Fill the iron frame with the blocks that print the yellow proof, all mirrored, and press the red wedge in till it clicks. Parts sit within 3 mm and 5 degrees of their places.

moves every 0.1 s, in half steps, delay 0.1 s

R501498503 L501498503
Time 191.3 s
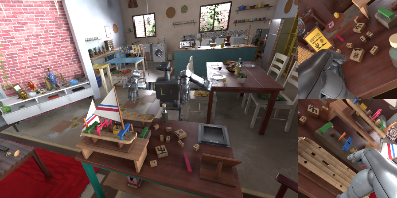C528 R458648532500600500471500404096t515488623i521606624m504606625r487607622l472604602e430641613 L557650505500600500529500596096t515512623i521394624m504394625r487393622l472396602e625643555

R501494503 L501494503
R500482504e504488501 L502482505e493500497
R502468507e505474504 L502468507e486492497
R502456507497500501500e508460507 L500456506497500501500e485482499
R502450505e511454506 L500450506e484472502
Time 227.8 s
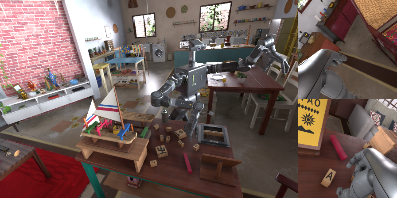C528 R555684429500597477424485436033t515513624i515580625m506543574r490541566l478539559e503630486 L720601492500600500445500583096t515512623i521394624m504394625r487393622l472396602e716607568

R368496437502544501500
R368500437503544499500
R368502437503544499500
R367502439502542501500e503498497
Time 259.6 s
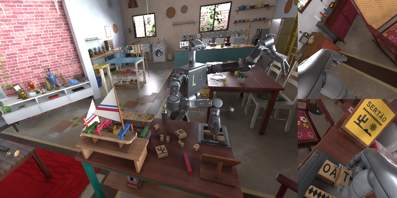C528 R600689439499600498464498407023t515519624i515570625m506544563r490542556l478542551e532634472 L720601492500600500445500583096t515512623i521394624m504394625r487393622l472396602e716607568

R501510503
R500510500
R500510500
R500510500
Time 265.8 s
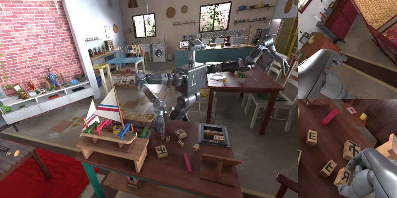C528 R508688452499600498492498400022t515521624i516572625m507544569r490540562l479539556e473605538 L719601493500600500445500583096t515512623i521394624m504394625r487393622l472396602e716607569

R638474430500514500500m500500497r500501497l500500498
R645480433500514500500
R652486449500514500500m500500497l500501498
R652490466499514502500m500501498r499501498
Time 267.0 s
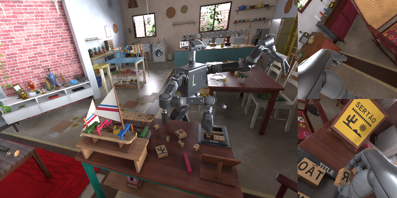C528 R590683439498600498467498406023t515521624i516572625m506545563r490543556l478542551e521631475 L720601492500600500445500583096t515512623i521394624m504394625r487393622l472396602e715607568

R512510507
hold
hold
hold
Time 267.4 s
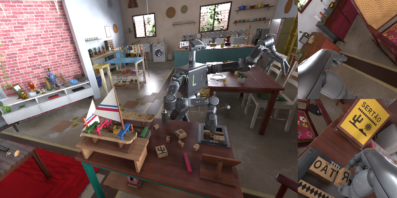C528 R595685441499600498466498406023t515521624i516572625m506545563r490543556l478542551e526634474 L720601493500600500445500583096t515512623i521394624m504394625r487393622l472396602e716607568

R499500502
R499502502500502500500
R499506502501504498500
R499510502501504496500
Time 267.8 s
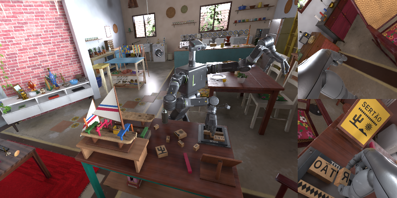C528 R595686441499600498466498406023t515521624i516572625m506545563r490543556l478542551e526634474 L720601492500600500445500583096t515512623i521394624m504394625r487393622l472396602e715607568

R499510502501504496500t502509498i500492499
R499510502
R499510502
R499512502
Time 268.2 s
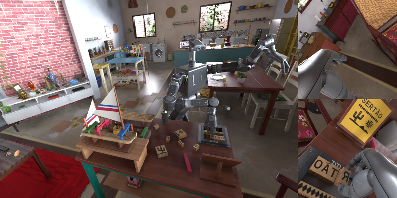C528 R595688441501600499463499407023t516521624i515572625m506545563r490543556l478542551e526635474 L720601492500600500445500583096t515512623i521394624m504394625r487393622l472396602e715607568

R499510502
R501510503
R502508501t499508499
R500510500
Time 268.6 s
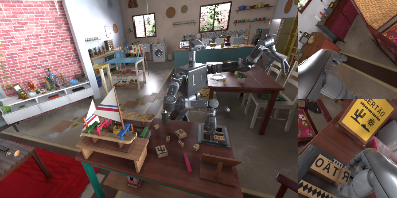C528 R595690441501600499463499407022t516521624i515572625m506545563r490543556l478542551e526636474 L720601492500600500445500583096t515512623i521394624m504394625r487393622l472396602e715607568

R500510500
R500510500
R503506499
R503504497
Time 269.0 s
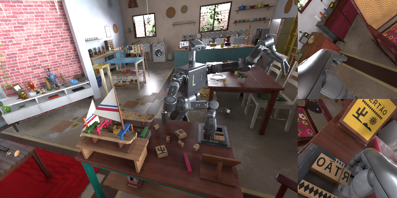C528 R596693440501600499463499407023t515521624i515572625m506545563r490543556l478542551e526637474 L720601492500600500445500583096t515512623i521394624m504394625r487393622l472396602e715607568

hold
hold
hold
R500498500t501504499i501496499
Rt499500500i500499500
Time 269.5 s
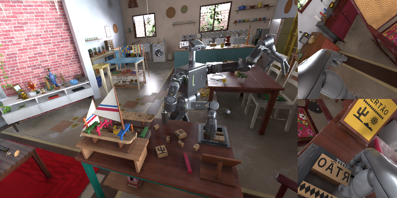C528 R596694440501600499463499407023t514521624i515572625m506545563r490543556l478542551e527637474 L720601492500600500445500583096t515512623i521394624m504394625r487393622l472396602e715607568

R498496499t500499500i500501500
R498494499t500499500i500502500
R498490499t501498500i500503500
R497484501t501498500i500503500
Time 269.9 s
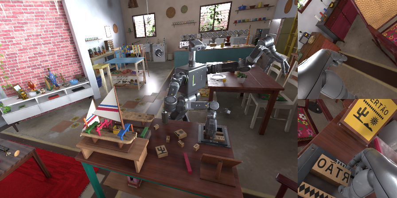C528 R596694439501600499463499407026t513518624i515573625m506545563r490543556l478542551e526637474 L720601492500600500445500583096t515512623i521394624m504394625r487393622l472396602e715607568

R497478501t501493500i500507500m500499504r500499504l500499503
R493474502500498500500t501494500m500498507
R470468499500486500500t500496500m500498507r500498507l501498506
R439464498498474499500t500499500m500499507r500500504e420466530
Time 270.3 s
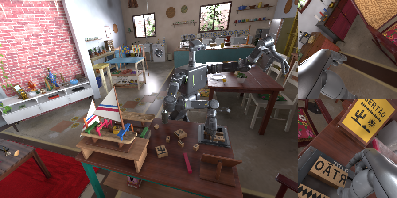C528 R595690439501600499464499407033t514513624i515579625m507544566r490542559l478541553e526636474 L720601492500600500445500583096t515512623i521394624m504394625r487393622l472396602e715607568

R401468495498458499500m500500505r500501503l500500503e380456557
R378478494498448499500r500500502l500500502e361452584
R364488491499442502500l500500502e355446605
R364494491497440501500
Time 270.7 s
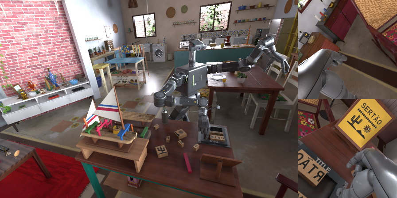C528 R579685438501600499488499401035t514512624i515581625m506543573r490542563l478540557e505628484 L720601492500600500445500584096t515512623i521394624m504394625r487393622l472396602e716607569

R366502492498440499500r500499501
R372508492498442499500r500499501
R387512493498448499500
R406516494498456499500r500500501
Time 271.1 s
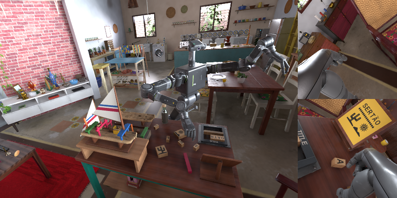C528 R552685436501600498528498404035t514512624i515581625m506543574r490541565l478539559e484618507 L720601492500600500445500583096t515512623i521394624m504394625r487393622l472396602e715607568

R440520494497472501500r500500501
R469520497497486501500
R494512500
hold
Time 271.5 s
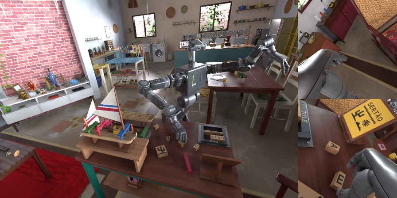C528 R538689435502600497548497412035t514512624i515581625m506543574r490540566l478539559e480615514 L720601492500600500445500583096t515512623i521394624m504394625r487393622l472396602e716607568

R503498503
hold
hold
hold
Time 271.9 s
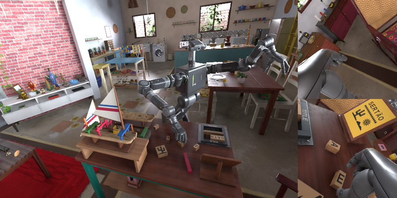C528 R538690434502600497548497412035t514512624i515581625m506543574r490540566l478539559e480615514 L720601492500600500445500583096t515512623i521394624m504394625r487393622l472396602e716607568

hold
R504498501
hold
hold
R501496503
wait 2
R499504504
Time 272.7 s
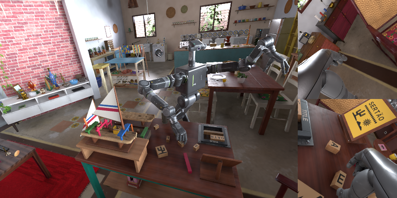C528 R539690434502600497548497412035t514512624i515581625m506543574r490540566l478539559e480615514 L720601492500600500445500583096t515512623i521394624m504394625r487393622l472396602e716607568

R499512504
R499520504
R501520503
R501516503
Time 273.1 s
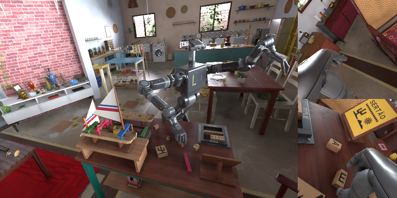C528 R538692435502600497548497412035t514512624i515581625m506543574r490540566l478539559e480615513 L720601492500600500445500583096t515512623i521394624m504394625r487393622l472396602e716607568

R501510503
R501504503
hold
hold
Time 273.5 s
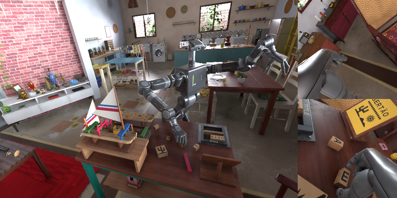C528 R538695435502600497548497412035t514512624i515581625m506543574r490540566l478539559e480615512 L720601492500600500445500583096t515512623i521394624m504394625r487393622l472396602e716607568

hold
R501496503502500501500t500506500i500494500
Rt500511500i500489500
Rt501504500i501496500
Rt501508499i501493499m500500498r500500497l501500498
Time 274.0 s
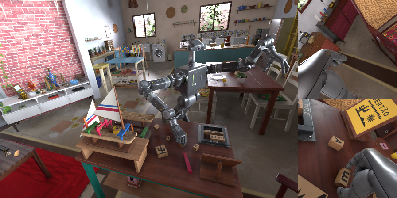C528 R538695435501600498548498412028t514517624i515576625m506543574r490540566l478539559e481615512 L720601492500600500445500583096t515512623i521394624m504394625r487393622l472396602e716607568

Rt501500500i500498500m500500501r499500500l500500501
R501496503t500505499i500493499m500500499r500500499l501500500
R501488503t501507499i501491499m500500497r500500497l500500498
R503474503t500508499r500500497
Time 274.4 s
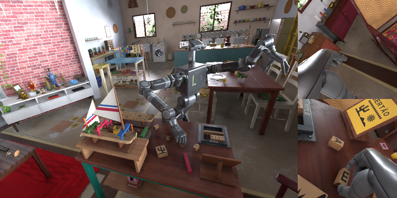C528 R538695435501600498548498412023t515519624i515572625m507543573r490540565l479539559e481615512 L720601492500600500445500583096t515512623i521394624m504394625r487393622l472396602e716607568

R509452504500490500500t500508499i501491499m500500497r500500497l501500497
R519438505500478500500t500509499m500500497r500500497l501501498
R538444508500454500500m500500497l501501498
R553460512500432500500m500500497r500500497l500500498
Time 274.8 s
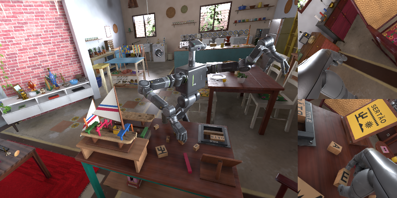C528 R540688435501600498554498416022t515520624i515571626m507543569r490540561l479540555e480614514 L720601492500600500445500583096t515512623i521394624m504394625r487393622l472396602e716607568

R569474511500414500500m500500497r500501497l500500498
R575480511500406500500
R577486512501404498500m500500497r500501498l500501498
R576486514499404497500
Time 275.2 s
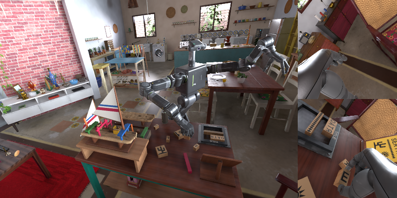C528 R552682437501600500589498454022t515520624i515571626m507543565r490541558l479540553e483618507 L720601493500600500445500583096t515512623i521394624m504394625r487393622l472396602e716607568

R575490516499406497500
R573492515498406499500m500501499r499501499l500501499e573526421
R573498515500406500500e590526416
R574498513500406500500e598520422
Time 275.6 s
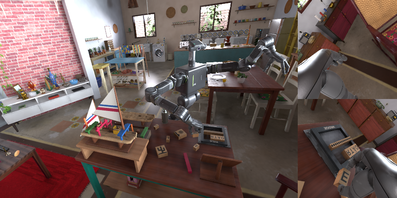C528 R567680439503600501599497517022t515520624i515571626m507544563r490541557l478541552e495624492 L720601492500600500445500583096t515512623i521394624m504394625r487393622l472396602e716607568

R575502516500406500500i501491498m500501500r500502499
R572504514500408500500
R565506514500416500500
R557510513500426500500
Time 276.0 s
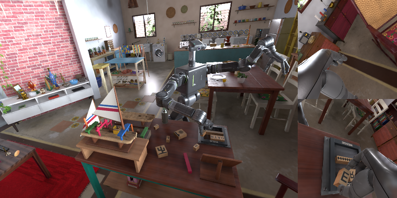C528 R581681441502600503569497573023t515520624i515571626m507545563r490543556l478542551e516628477 L720601492500600500445500583096t515512623i521394624m504394625r487393622l472396602e716607568

R541514511497448501500
R522516509499470502500
R507510505500488500500
R501504503
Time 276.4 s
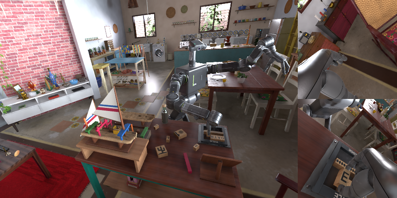C528 R590684443501600503536497593023t515520624i515571625m507545563r490543556l478542551e531631471 L720601492500600500445500583096t515512623i521394624m504394625r487393622l472396602e716607568

hold
hold
hold
R501500503
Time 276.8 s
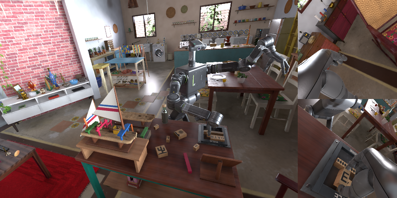C528 R590685443501600503535496594023t515520624i515571625m507545563r490543556l478542551e532631471 L720601492500600500445500583096t515512623i521394624m504394625r487393622l472396602e716607569

R500504504499500502500
R500508504497500503500
R500510504
R500510504
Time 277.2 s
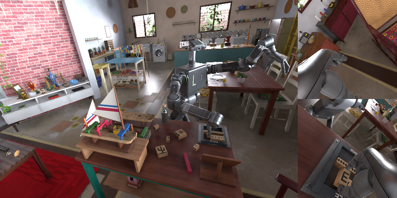C528 R590686443500600503535497594023t515520624i515571625m507545563r490543556l478542551e532631471 L720601492500600500445500583096t515512623i521394624m504394625r487393622l472396602e716607569

R500510504499500502500
R501510503
R501510503e508496497
R501510503e508498497
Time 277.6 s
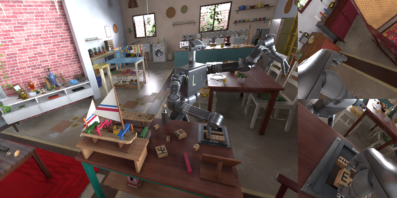C528 R590688443499600502535498594023t515520624i515571625m507545563r490543556l478542551e533632471 L720601492500600500445500583096t515512623i521394624m504394625r487393622l472396602e716607569

R501508503
R501510503
R500510500
R502508501
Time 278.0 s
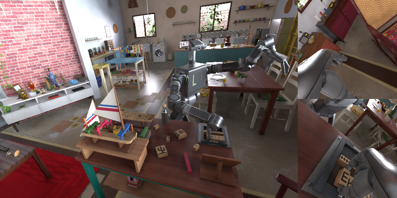C528 R590691443499600502535498594023t515520624i515571625m507545563r490543556l478542551e533632471 L720601492500600500445500583096t515512623i521394624m504394625r487393622l472396602e716607569

R502508501
R503508499
R503508497
R503504497
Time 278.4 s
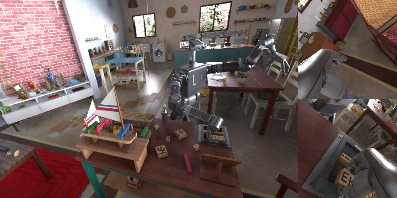C528 R591693443499600502535498594023t515520624i515571625m507545563r490543556l478542551e534633471 L720601492500600500445500583096t515512623i521394624m504394625r487393622l472396602e716607569

hold
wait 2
Rt500506499i500494499
R499498502t500502500i500498500
R498496499t500499500i500501500
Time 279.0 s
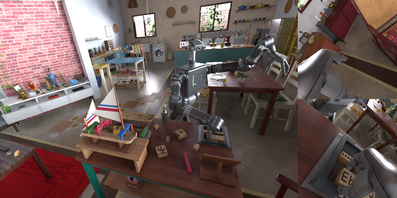C528 R591694442499600502535498594023t515520624i515571625m507545563r490543556l478542551e535634471 L720601492500600500445500583096t515512623i521394624m504394625r487393622l472396602e716607568

R498494499t500498500i500501500
R498490499t500498500i500502500
R500484500t500497500i500502500
R499476502t500494500i500506500m500499502r500499502l500499501
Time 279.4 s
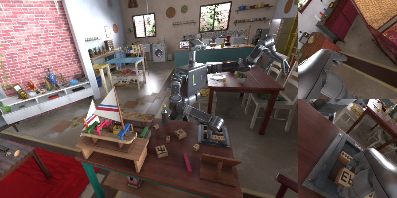C528 R591693441499600502535498594026t515518624i515574626m507545563r490543556l478542551e535633471 L720601492500600500445500583096t515512623i521394624m504394625r487393622l472396602e716607568

R493472506500502500500i500507500m500499506r500498504l501498503
R464468521501506503500r500496505l501497504
R427468539501512503500m500500506r500498506l501499505
R389474554502518505500m500500506r500500504
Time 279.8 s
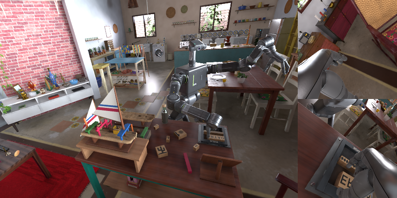C528 R587687443498600502537499593034t515513624i515581626m507544568r490540560l479539554e532632472 L720601492500600500445500583096t515512623i521394624m504394625r487393622l472396602e716607569

R366480567504522506500r500500504l500499503e365476562
R357488572504524506500l500500502e366468577
R359492573504524506500r500500502l500500502
R359494573506524507500r500500502
